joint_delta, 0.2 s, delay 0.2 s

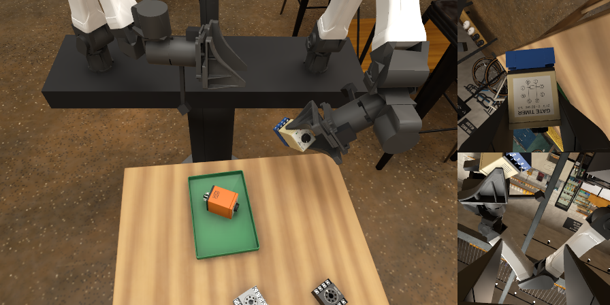R joints 51 1 154 -67 59 -15, 254 70 192, 12 99 3, -95 13 -27, 75. L joints -2 16 110 51 41 -20, 360 189 123, 6 -76 -65, 37 62 -69, 49. Camera 787 14 658, -58 4 -81, 3 100 3

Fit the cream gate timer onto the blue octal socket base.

L529528469482493242490
